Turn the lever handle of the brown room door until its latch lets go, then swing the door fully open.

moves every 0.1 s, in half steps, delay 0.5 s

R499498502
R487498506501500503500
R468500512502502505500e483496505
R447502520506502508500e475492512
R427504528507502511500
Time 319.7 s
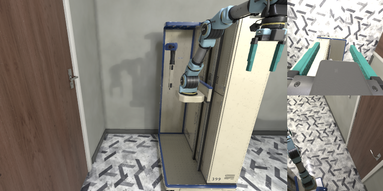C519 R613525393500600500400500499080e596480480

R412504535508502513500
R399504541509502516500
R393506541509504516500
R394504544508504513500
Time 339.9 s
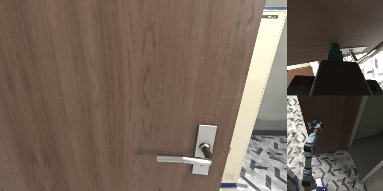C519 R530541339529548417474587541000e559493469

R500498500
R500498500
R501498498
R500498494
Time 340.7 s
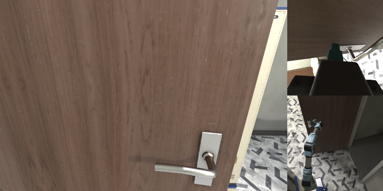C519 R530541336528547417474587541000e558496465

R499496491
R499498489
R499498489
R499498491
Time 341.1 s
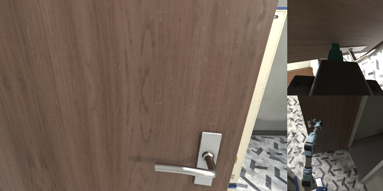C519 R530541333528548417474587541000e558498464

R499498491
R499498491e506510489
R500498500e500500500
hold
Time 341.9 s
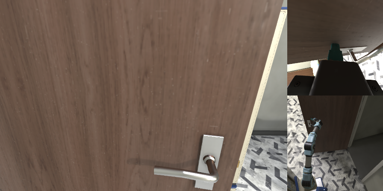C519 R530541330528548417474587541000e558501460

R502496524499500502524
R503492552499500502540
R502484581500500500540
R502484598501500498540
R501480602500500500540
R503484596502500501540
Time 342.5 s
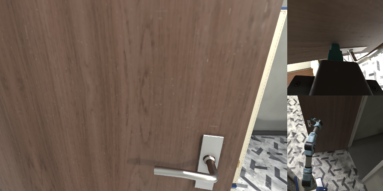C519 R530540330528547416474587541000e557501461

R503488577502498501540
R502492556500498500535
R501496528
hold
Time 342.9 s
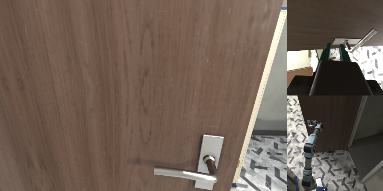C519 R530538346527547416474588541027e560488474

hold
hold
hold
hold
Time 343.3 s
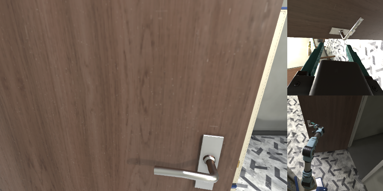C519 R531536363527547416474588541063e563480487

hold
hold
hold
hold
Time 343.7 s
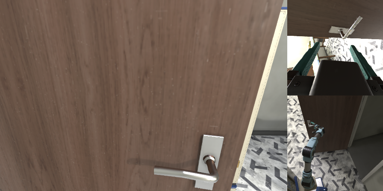C519 R531536363528547416474588541080e563479487

hold
hold
hold
hold
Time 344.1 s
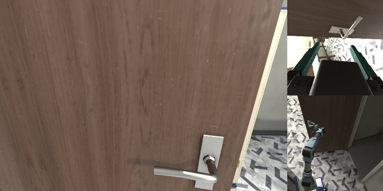C519 R531536363528547416474588541080e563479487

hold
hold
hold
hold
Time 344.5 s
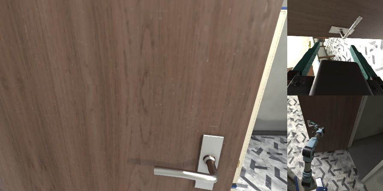C519 R531536363528547416474587541080e563479487

done
